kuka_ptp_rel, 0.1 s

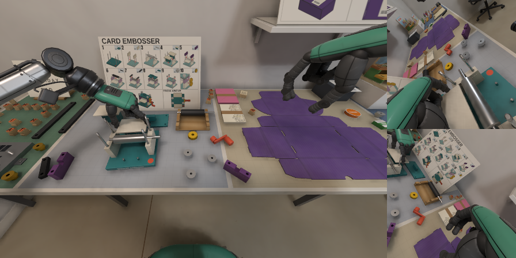R joints 116 82 -67 129 -80 80 -159, 429 -228 233, 0 0 -100, 87 49 0, 36, tips 15 21 124, 24 72 125, 6 72 125, -10 41 66, -21 39 60. L joints 87 63 -65 99 113 -76 -53, 516 208 78, 1 -1 -100, -9 100 -1, 63, tips 15 6 124, 16 -99 125, 6 -45 63, -10 -43 56, -22 -42 51. Torso joints 148. Base. Head 0 32. Camera 199 0 386, 69 0 -72, 0 -100 0

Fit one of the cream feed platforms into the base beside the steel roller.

L: GRIP(64.3)
